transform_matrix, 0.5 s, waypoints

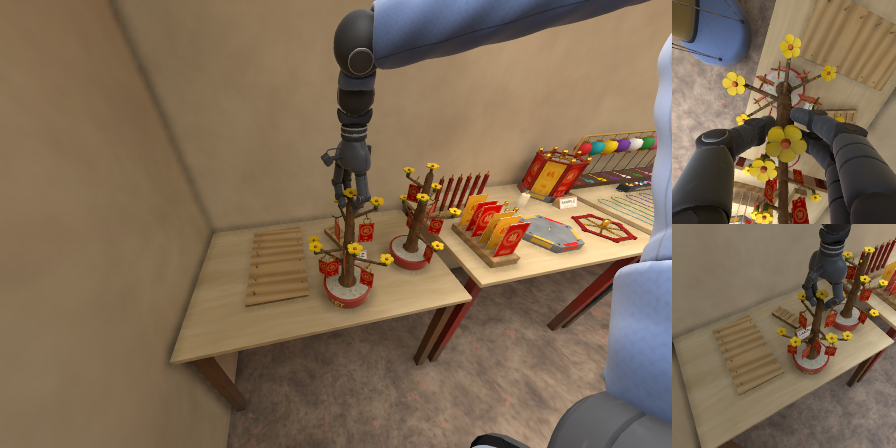R 655 -175 395, 1 0 -100, 96 29 1, 18, tips 0 -22 177, 15 18 178, -15 18 178. Base. Head -12 37. Camera 140 -23 727, 78 -16 -60, -21 -98 0
matrix: -0.291 0.957 0.008 0.655 0.957 0.291 -0.002 -0.175 -0.004 0.007 -1.000 0.395; gripper: 0.018; thumb: 0.000 -0.022 0.177; index: 0.015 0.018 0.178; middle: -0.015 0.018 0.178
base: 0.000 0.000 0.000
head: -0.211 0.645

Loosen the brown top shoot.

matrix: -0.308 0.951 0.008 0.655 0.951 0.308 -0.001 -0.175 -0.003 0.007 -1.000 0.392; gripper: 0.000; thumb: 0.000 -0.002 0.169; index: 0.015 0.002 0.173; middle: -0.015 0.002 0.173
head: -0.209 0.645
